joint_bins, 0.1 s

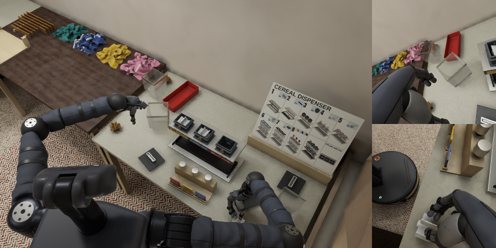R joints 14 78 -43 99 94 -69 -32, 304 -423 76, -57 -16 -80, 50 71 -50, 20, tips 15 29 124, 24 64 126, 6 65 125, -10 40 66, -22 39 60. L joints 94 25 -95 86 61 -69 66, 651 69 308, 0 1 -100, -100 3 0, 77, tips 15 -1 124, 24 -92 126, 6 -93 126, -10 -40 66, -22 -39 59. Torso joints 734. Base. Camera -195 -320 1337, 61 11 -78, 12 -99 -5

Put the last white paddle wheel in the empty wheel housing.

126 126 127 126 127 131 127 33 128 129 128 128 126 128 128 127 128 128 128 128 128 128 128 128 128 128 128 128 128 128 203 128 128 128 128 128 128 128 128 128 128 128 128 128 128 128 128 128 128 128
